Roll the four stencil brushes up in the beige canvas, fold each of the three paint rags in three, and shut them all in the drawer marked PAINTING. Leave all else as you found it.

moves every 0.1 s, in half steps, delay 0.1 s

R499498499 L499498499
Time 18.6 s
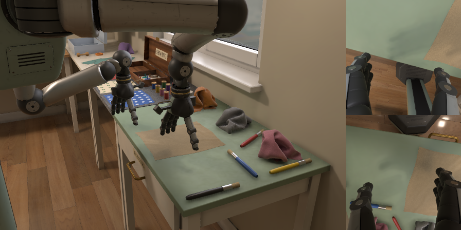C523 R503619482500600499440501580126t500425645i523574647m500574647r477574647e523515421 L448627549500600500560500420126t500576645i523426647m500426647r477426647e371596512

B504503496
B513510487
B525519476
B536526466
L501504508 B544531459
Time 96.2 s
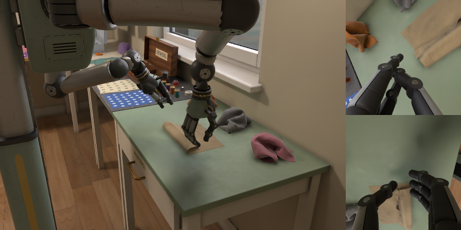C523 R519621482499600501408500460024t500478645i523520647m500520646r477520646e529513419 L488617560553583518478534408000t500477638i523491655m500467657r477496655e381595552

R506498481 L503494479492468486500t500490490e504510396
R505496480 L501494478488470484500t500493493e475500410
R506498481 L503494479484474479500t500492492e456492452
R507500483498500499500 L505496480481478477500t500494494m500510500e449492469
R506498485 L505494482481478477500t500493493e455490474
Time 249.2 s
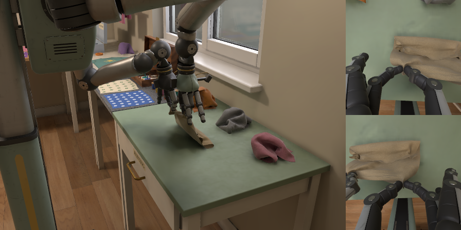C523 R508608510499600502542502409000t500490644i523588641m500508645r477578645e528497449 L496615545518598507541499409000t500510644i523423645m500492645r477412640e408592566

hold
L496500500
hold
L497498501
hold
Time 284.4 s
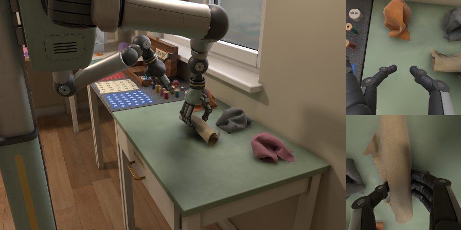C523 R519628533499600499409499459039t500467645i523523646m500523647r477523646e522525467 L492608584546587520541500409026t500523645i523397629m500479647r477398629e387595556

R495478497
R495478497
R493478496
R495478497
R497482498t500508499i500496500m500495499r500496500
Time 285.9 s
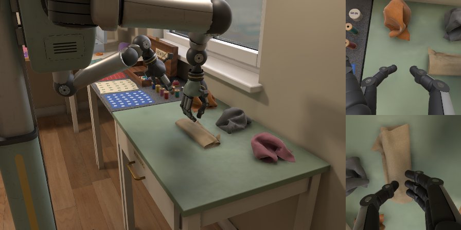C523 R518621532499600499409499459010t500482645i523512647m500510647r477511647e523521465 L492608584546587520541500409026t500523645i523397629m500479647r477398629e387595556

Rt500505500i500495500m500496500r500495500
Rt500505500i500495500r500495500
Rt500501500i500504500m500506500r500504500
Rt500496500i500509500m500510500r500509500
Rt500492500i500513500m500513500r500513500
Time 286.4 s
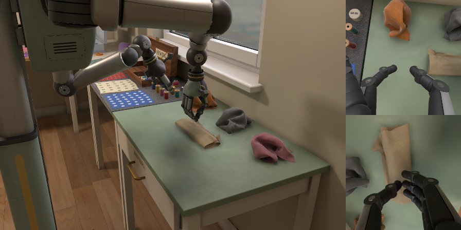C523 R518621532499600499409499459000t500488645i523506647m500505647r477506647e523521465 L492608584546587520541500409026t500523645i523397629m500479647r477398629e387595556

Rt500489500i500513500m500513500r500513500
Rt500488500i500513500m500513500r500513500
Rt500487500i500512500m500513500r500512500
Rt500487500i500512500m500512500r500512500
Rt500487500i500512500m500512500r500512500
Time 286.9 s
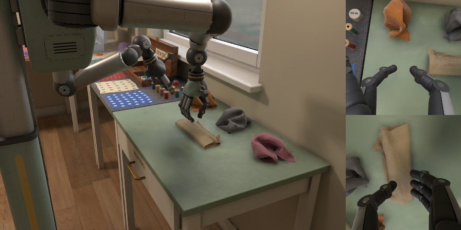C523 R518621532499600499409499459031t500475645i523524647m500524647r477524647e523521465 L492608584546587520541500409026t500523645i523397629m500479647r477398629e387595556

Rt500487500i500512500m500512500r500512500
Rt500487500i500512500m500512500r500512500
Rt500487500i500512500m500512500r500512500
Rt500490500i500510500m500510500r500510500
hold
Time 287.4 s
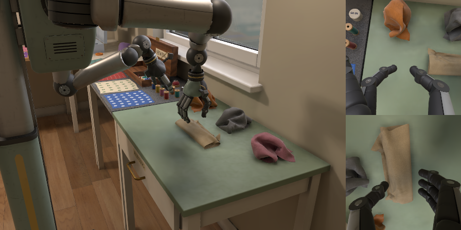C523 R518621532499600499409499459066t500458645i523541647m500541647r477541647e523521465 L492608584546587520541500409026t500523645i523397629m500479647r477398629e387595556

hold
hold
hold
R498502499
R498508499
R501514498
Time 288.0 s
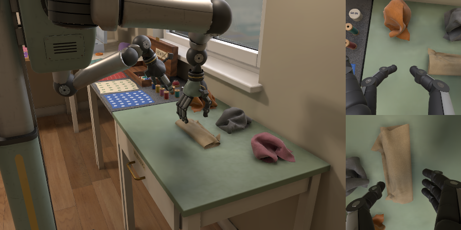C523 R518621532499600499409499459078t500452645i523547647m500547647r477547647e523521465 L492608584546587520541500409026t500523645i523397629m500479647r477398629e387595556

R503516499
R500518500
R500520500
R503518499
R503518499
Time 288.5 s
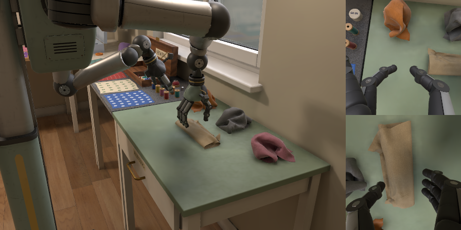C523 R518626532499600499409498459078t500452645i523547647m500547647r477547647e522524466 L492608584546587520541500409026t500523645i523397629m500479647r477398629e387595556

R501514498
R498510499
R500504500
hold
R499498497
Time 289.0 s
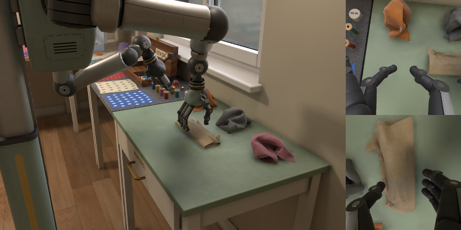C523 R519630533499600499409498458078t500452645i523547647m500547647r477547647e522526467 L492608584546587520541500409026t500523645i523397629m500479647r477398629e387595556

hold
hold
R501502498
R501508498
R501514498
R502518501
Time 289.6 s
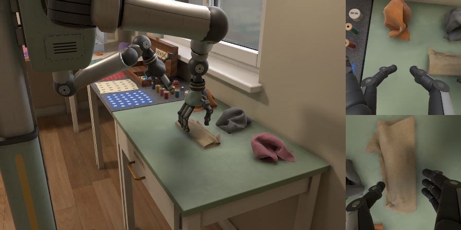C523 R519630533499600499409499459078t500452645i523547647m500547647r477547647e521527467 L492608584546587520541500409026t500523645i523397629m500479647r477398629e387595556

R502520501
R501518498
R499516497
R498514499
R498510499
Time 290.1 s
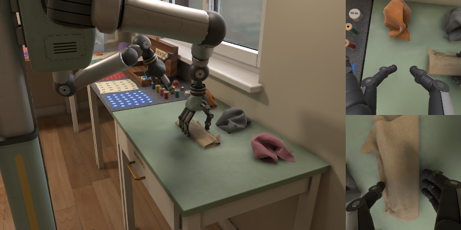C523 R520636533499600499409498459078t500452645i523547647m500547647r477547647e520530468 L492608584546587520541500409026t500523645i523397629m500479647r477398629e387595556

R498506499
hold
R499500497
hold
Rt500499500
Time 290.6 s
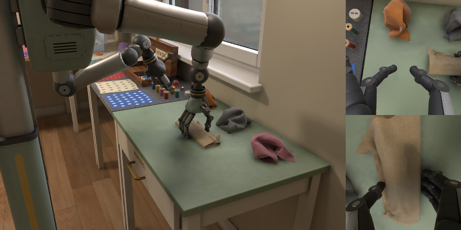C523 R520638533499600499409499458078t500452645i523547647m500547647r477547647e520531469 L492608584546587520541500409026t500523645i523397629m500479647r477398629e387595556

Rt500502500i500499500m500499500r500499500
R500500500i500500499m500500499
Rt500505500i500498500m500498500r500498500
R501500498t500502500i500498500r500498500
R503500499t500503500i500495500m500495500r500495500
Rt500503500i500495500
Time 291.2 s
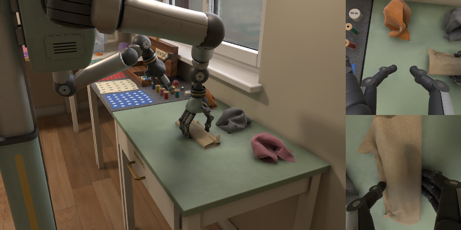C523 R520638533499600500409499458074t500454645i523546647m500546647r477546647e520531469 L492608584546587520541500409026t500523645i523397629m500479647r477398629e387595556

R503498499t500504500i500495500m500495500r500495500
Rt500504500i500495500m500495500r500495500
R503500499t500505500i500495500m500495500r500495500
Ri500495500m500495500r500495500
R500498500t500505500i500495500m500495500r500495500
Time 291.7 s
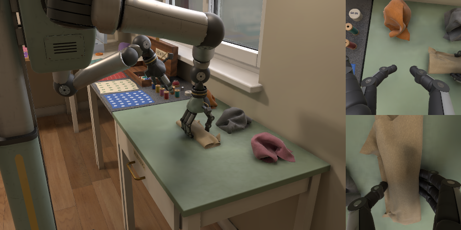C523 R521637533499600499409499459063t500458645i523538647m500539647r477539647e520531469 L492608584546587520541500409026t500523645i523397629m500479647r477398629e387595556

Rt500505500i500495500m500495500r500495500
Rt500505500
Rt500501500i500499500m500499500r500499500
R499500497t500505499i500498499m500498499r500497499
Rt500509498i500496499m500495499r500495499
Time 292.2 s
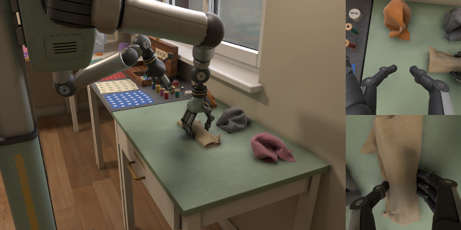C523 R521637534499600499409499458055t500462645i523534647m500534647r477535647e519531469 L492608584546587520541500409026t500523645i523397629m500479647r477398629e387595556

Rt500511498i500494499m500494499r500494499
Rt500510499m500495500
Rt500506500i500496500m500496500r500496500
Rt500504500r500497500
Rt500503500i500497500m500497500
Rt500502500i500498500r500498500
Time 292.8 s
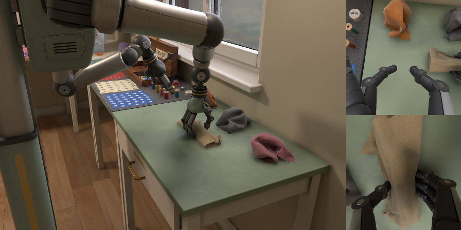C523 R521637534499600499409499459047t500467645i523531646m500531646r477532647e519531469 L492608584546587520541500409026t500523645i523397629m500479647r477398629e387595556

R498498499t500502500i500499500m500499500
R500496500t500501500i500500501r500499500
R500494500t500504500i500498500m500498500r500498500
Rt500508498i500496499m500496499r500496499
R499494497t500511498i500495499m500494499r500494499
